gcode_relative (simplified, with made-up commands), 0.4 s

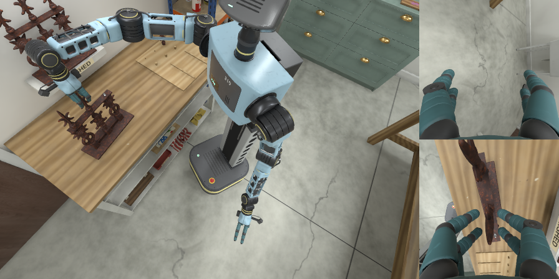R 612 -262 1138, 0 0 -100, 39 -92 0, 29, tips 18 -23 131, 19 22 131, -19 24 131, -19 -20 131. L 196 517 618, 41 59 -70, 69 30 66, 112, tips 19 66 131, 19 -66 131, -19 -66 131, -19 66 131. Base. Camera 431 394 1827, -26 -34 -90, -88 48 7

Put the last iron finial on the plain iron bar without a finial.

T1 G91 G1 X0.5 Y0.1 Z21.4 A0.0 B0.0 C0.0 S28.3
